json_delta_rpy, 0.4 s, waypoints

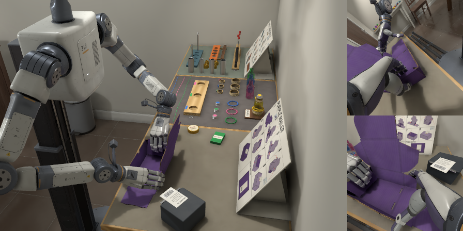R 331 -122 871, 0 67 -74, 100 0 0, 96, tips 15 -34 109, 21 125 111, 4 126 112, -12 126 108, -29 120 90. L 337 81 862, 2 -7 -100, 11 99 -7, 25, tips 15 -28 123, 21 -68 125, 4 -68 124, -13 -67 121, -28 -67 110. Base. Camera 675 -1061 1765, -19 83 -53, 98 20 -3

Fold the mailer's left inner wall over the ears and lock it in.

{"right": {"position": {"x": -1.4, "y": -0.2, "z": 0.3}, "rotation": {"roll": 0.0, "pitch": 0.0, "yaw": 0.5}, "thumb": {"thumb_x": 0.0, "thumb_y": 5.0, "thumb_z": 3.9}, "index": {"index_x": 0.1, "index_y": -5.1, "index_z": 3.2}, "middle": {"middle_x": 0.0, "middle_y": -3.8, "middle_z": 2.4}, "ring": {"ring_x": 0.0, "ring_y": -7.4, "ring_z": 6.2}, "little": {"little_x": 0.5, "little_y": -4.4, "little_z": 4.4}}, "left": {"position": {"x": -4.9, "y": -4.3, "z": 10.5}, "rotation": {"roll": -7.8, "pitch": -0.6, "yaw": 0.5}, "grip": 0.33, "thumb": {"thumb_x": 0.0, "thumb_y": 2.7, "thumb_z": 0.1}, "index": {"index_x": 0.0, "index_y": -3.0, "index_z": 0.0}, "middle": {"middle_x": 0.0, "middle_y": -4.0, "middle_z": 0.0}, "ring": {"ring_x": 0.0, "ring_y": -3.9, "ring_z": 0.0}, "little": {"little_x": 0.0, "little_y": -4.0, "little_z": 0.0}}}
